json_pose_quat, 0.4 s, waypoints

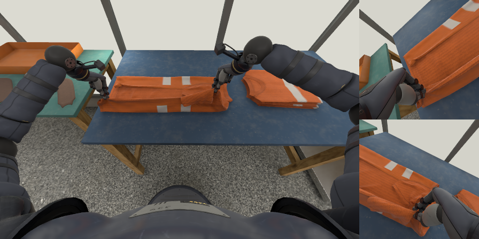R 563 -161 928, -18 25 -95, 98 -2 -19, 0, tips 15 38 125, 25 50 126, 6 48 125, -10 43 56, -22 42 51. L 560 353 886, -24 0 -97, -97 0 24, 0, tips 15 -40 125, 24 -47 125, 6 -46 125, -10 -43 56, -22 -42 51. Base. Head 0 55. Camera 122 0 1316, 57 0 -82, 0 -100 0
{"right": {"position": [0.563, -0.161, 0.928], "rotation": [0.156, -0.712, -0.684, -0.024], "gripper": 0.000, "thumb": [0.015, 0.038, 0.125], "index": [0.025, 0.050, 0.126], "middle": [0.006, 0.048, 0.125], "ring": [-0.010, 0.043, 0.056], "little": [-0.022, 0.042, 0.051]}, "left": {"position": [0.560, 0.353, 0.886], "rotation": [0.085, 0.701, -0.702, -0.085], "gripper": 0.000, "thumb": [0.015, -0.040, 0.125], "index": [0.024, -0.047, 0.125], "middle": [0.006, -0.046, 0.125], "ring": [-0.010, -0.043, 0.056], "little": [-0.022, -0.042, 0.051]}, "base": [0.000, 0.000, 0.000], "head": [-0.001, 0.961]}

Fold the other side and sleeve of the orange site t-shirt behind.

{"right": {"position": [0.618, -0.161, 0.909], "rotation": [0.184, -0.751, -0.635, 0.002], "thumb": [0.020, 0.073, 0.107], "index": [0.018, 0.031, 0.117], "middle": [0.004, 0.032, 0.115], "ring": [-0.011, 0.043, 0.056], "little": [-0.021, 0.041, 0.051]}, "left": {"position": [0.593, 0.353, 0.873], "rotation": [0.122, 0.696, -0.697, -0.126], "thumb": [0.020, -0.077, 0.107], "index": [0.017, -0.031, 0.117], "middle": [0.004, -0.031, 0.115], "ring": [-0.011, -0.042, 0.056], "little": [-0.021, -0.042, 0.051]}}
